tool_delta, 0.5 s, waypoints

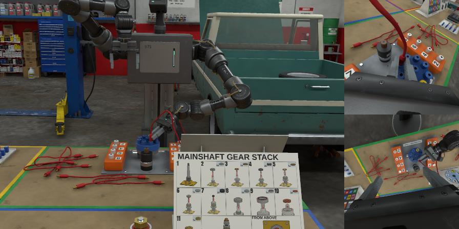R -224 229 1719, 0 100 0, 100 0 4, 110. L -85 562 1648, -69 51 -51, -60 0 80, 15. Base. Camera 697, 1 26 96, 100 -2 0

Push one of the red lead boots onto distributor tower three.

R498499501500500500500 L500500500500499500485 B500500500
